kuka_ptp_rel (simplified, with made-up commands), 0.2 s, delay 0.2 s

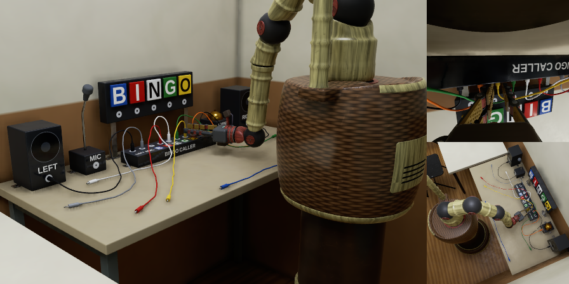R joints 14 61 65 44 142 81 5, 738 -6 856, 92 39 -2, -39 92 -2, 20. Torso joints 393. Base. Camera -697 1089 1308, 73 -62 -27, -65 -76 0

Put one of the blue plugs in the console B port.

PTP_REL {A1 3.53, A2 -10.20, A3 3.80, A4 7.71, A5 -5.93, A6 -5.32, A7 -8.39}
